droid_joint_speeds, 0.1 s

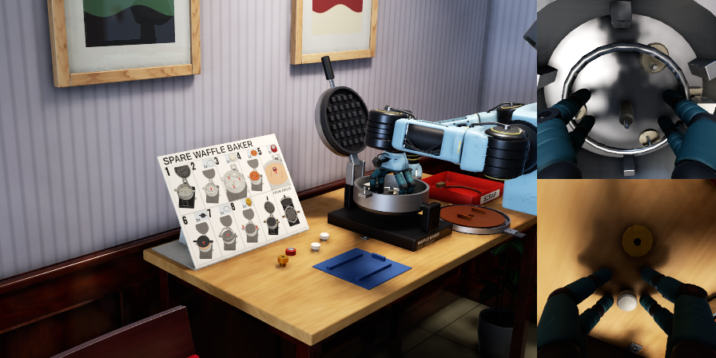R joints 82 33 -96 66 -92 77 2, 579 -219 19, 0 0 -100, -85 -53 0, 32, tips 18 -24 131, 19 24 131, -19 24 131, -19 -24 131. L joints 93 12 -98 80 -88 82 64, 499 -2 106, 4 0 -100, 100 -6 4, 82, tips 19 49 131, 19 -49 132, -19 -48 131, -19 49 132. Torso joints 661. Base. Camera -495 1502 664, 68 -68 -28, -71 -71 1

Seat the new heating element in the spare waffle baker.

[0.00, 0.01, 0.00, 0.02, 0.00, 0.00, 0.01, 0.72, 0.000, 0.000, 0.000, 0.000, 0.000, 0.000, 0.000, 0.000, 0.000, 0.000, 0.000, 0.000, 0.00, 0.01, 0.00, 0.02, 0.00, 0.00, 0.01, 0.11, 0.000, 0.020, 0.000, 0.000, -0.040, 0.000, 0.000, -0.030, 0.000, 0.000, 0.010, 0.000, 0.000, 0.000, 0.000, 0.00]
